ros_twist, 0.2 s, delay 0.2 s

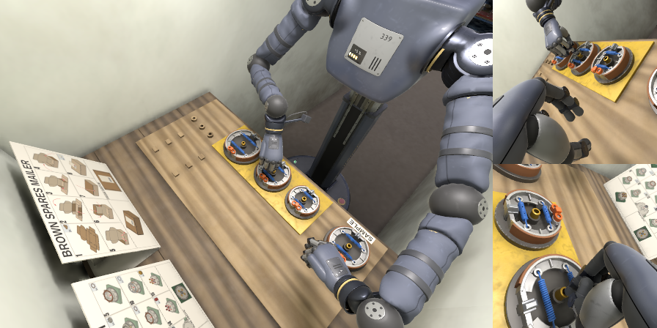R 407 -29 77, 2 3 -100, 71 71 4, 0, tips 21 44 81, 18 47 124, 6 43 74, -10 40 67, -23 39 60. L 565 272 145, 1 -24 -97, 44 87 -21, 31, tips 15 -24 124, 24 -70 125, 7 -70 126, -10 -40 66, -22 -39 60. Base. Camera 806 240 800, -39 -40 -83, -75 66 3

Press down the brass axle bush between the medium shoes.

right_twist: {linear: {x: -0.005, y: -0.008, z: -0.015}, angular: {x: 0.00, y: 0.00, z: 0.00}}
right_gripper: {position: 0.000}
right_thumb: {thumb_x: 0.000, thumb_y: 0.000, thumb_z: 0.000}
right_index: {index_x: 0.000, index_y: 0.000, index_z: 0.000}
right_middle: {middle_x: 0.000, middle_y: 0.000, middle_z: 0.000}
right_ring: {ring_x: 0.000, ring_y: 0.000, ring_z: 0.000}
right_little: {little_x: 0.000, little_y: 0.000, little_z: 0.000}
left_twist: {linear: {x: 0.000, y: 0.000, z: 0.000}, angular: {x: 0.00, y: 0.00, z: 0.00}}
left_gripper: {position: 0.031}
left_thumb: {thumb_x: 0.000, thumb_y: 0.000, thumb_z: 0.000}
left_index: {index_x: 0.000, index_y: 0.000, index_z: 0.000}
left_middle: {middle_x: 0.000, middle_y: 0.000, middle_z: 0.000}
left_ring: {ring_x: 0.000, ring_y: 0.000, ring_z: 0.000}
left_little: {little_x: 0.000, little_y: 0.000, little_z: 0.000}
cmd_vel: {linear: {x: 0.000, y: 0.000}, angular: {z: 0.00}}
